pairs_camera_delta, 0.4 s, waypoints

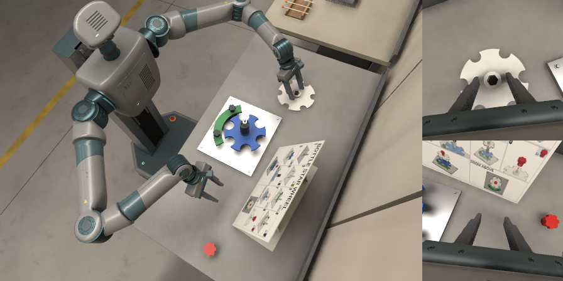R 25 211 1096, 51 47 72, -32 88 -34, 58. L 428 -241 1339, 44 62 65, -67 71 -22, 69. Base. Camera 1204, -12 -40 -91

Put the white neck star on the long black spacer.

R: position x=+0 y=+0 z=+0 rotation rx=+0.0 ry=-0.3 rz=-0.3 | L: position x=+0 y=+1 z=+1 rotation rx=+0.1 ry=+0.2 rz=+0.5 grip=-40 | base forward=+0 left=+0 turn_left=+0.0
